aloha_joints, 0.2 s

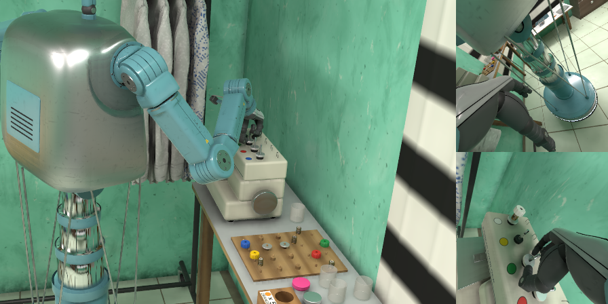R joints 29 23 -24 112 20 -88 24, 500 -186 969, 0 0 -100, 99 14 0, 16, tips 17 25 107, 17 67 108, 7 45 63. L joints -32 75 -25 132 65 -38 -59, 127 262 829, -1 9 -100, 8 99 9, 96, tips 15 12 123, 21 -106 124, 4 -106 125. Torso joints 381. Base. Camera -889 -1500 1752, 64 65 -40, 73 -68 6
[-0.555, 1.317, -0.438, 2.300, 1.126, -0.662, -1.031, 1.00, 0.015, 0.012, 0.123, 0.021, -0.106, 0.124, 0.004, -0.106, 0.125, 0.504, 0.410, -0.427, 1.962, 0.341, -1.540, 0.416, 0.16, 0.017, 0.025, 0.107, 0.017, 0.067, 0.108, 0.007, 0.045, 0.063, 0.381, 0.000, 0.000, 0.000]

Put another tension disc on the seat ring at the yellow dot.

[-0.554, 1.316, -0.438, 2.300, 1.126, -0.662, -1.031, 1.00, 0.015, 0.012, 0.123, 0.021, -0.106, 0.124, 0.004, -0.106, 0.125, 0.505, 0.410, -0.427, 1.961, 0.341, -1.540, 0.416, 0.19, 0.016, 0.023, 0.107, 0.016, 0.071, 0.108, 0.007, 0.044, 0.072, 0.381, 0.000, 0.000, 0.000]
